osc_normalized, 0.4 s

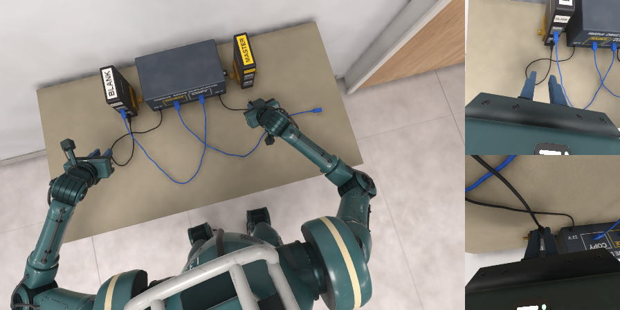R 524 -199 59, 59 13 -80, -21 98 0, 10. L 461 290 187, 54 -12 -83, -21 -98 0, 26. Base. Camera 216 -47 1054, 16 -4 -99, -26 -97 -1

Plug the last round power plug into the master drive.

[0.186, -0.010, -0.048, -0.009, 0.003, -0.293, 1.00, 0.000, 0.000, 0.000, 0.000, 0.000, 0.000, 0.53, 0.000, 0.000, 0.000]
